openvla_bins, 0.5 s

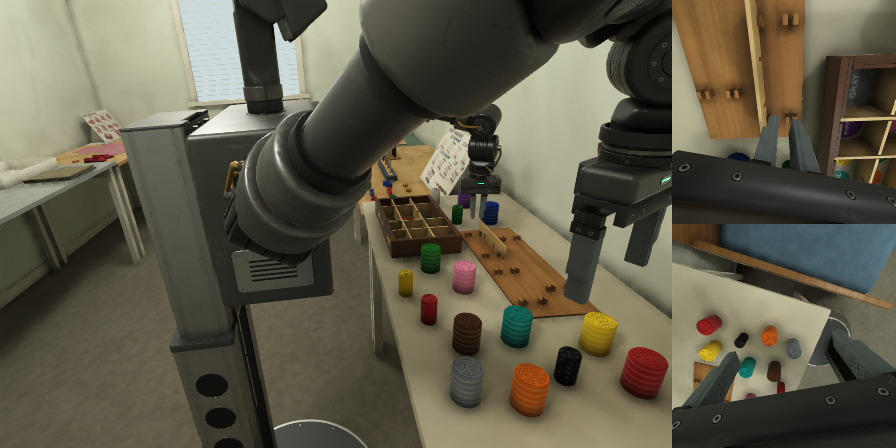R 292 49 403, 7 91 40, -85 26 -45, 110. L 435 -31 1169, 6 91 41, -97 -4 23, 14. Base. Camera 571, -7 -91 -41

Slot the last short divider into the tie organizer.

128 128 128 128 128 128 255 152 134 130 125 85 109 33 128 128 128
